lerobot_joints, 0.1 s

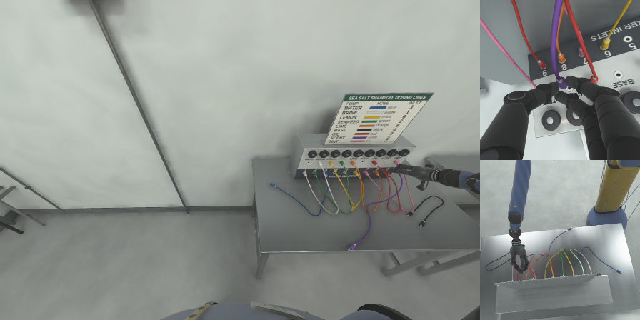R joints 73 85 -106 72 -6 10 21, 774 -963 1048, 78 -5 -62, 26 93 26, 0, tips 0 -13 176, 15 18 178, -15 1 174. Torso joints 924. Base. Camera 138 -14 1745, 73 0 -68, -1 -100 -1
{"j1.pos": 72.9, "j2.pos": 84.7, "j3.pos": -105.7, "j4.pos": 72.0, "j5.pos": -5.8, "j6.pos": 9.9, "j7.pos": 21.1, "grip.pos": 0, "thumb_x.pos": 0.0, "thumb_y.pos": -12.6, "thumb_z.pos": 176.4, "index_x.pos": 15.2, "index_y.pos": 18.1, "index_z.pos": 178.4, "middle_x.pos": -15.2, "middle_y.pos": 0.7, "middle_z.pos": 174.4, "t1.pos": 924.4, "forward.pos": 0.0, "left.pos": 0.0, "turn_left.pos": 0.0}

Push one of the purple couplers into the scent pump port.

{"j1.pos": 73.9, "j2.pos": 81.7, "j3.pos": -107.3, "j4.pos": 68.2, "j5.pos": -4.8, "j6.pos": 11.5, "j7.pos": 21.3, "grip.pos": 0, "thumb_x.pos": 0.0, "thumb_y.pos": -2.6, "thumb_z.pos": 172.4, "index_x.pos": 15.2, "index_y.pos": 1.4, "index_z.pos": 171.4, "middle_x.pos": -15.2, "middle_y.pos": -0.3, "middle_z.pos": 173.4, "t1.pos": 924.2, "forward.pos": 0.0, "left.pos": 0.0, "turn_left.pos": 0.0}
